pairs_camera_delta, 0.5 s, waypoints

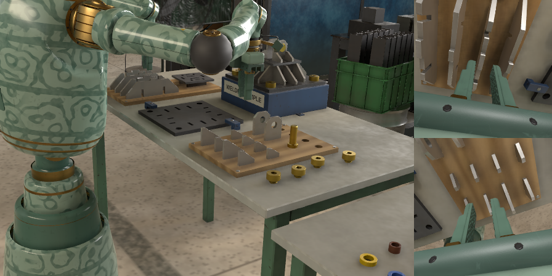R 105 -121 1428, -3 94 33, 39 32 -87, 24. L -225 -272 1963, -2 94 35, 54 31 -79, 24. Base. Camera 1376, 2 -94 -35

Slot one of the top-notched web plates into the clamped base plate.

R: position x=+0 y=+8 z=+6 rotation rx=+0.7 ry=-8.7 rz=-3.2 | L: position x=+0 y=+0 z=+0 | base forward=+0 left=+0 turn_left=+0.0
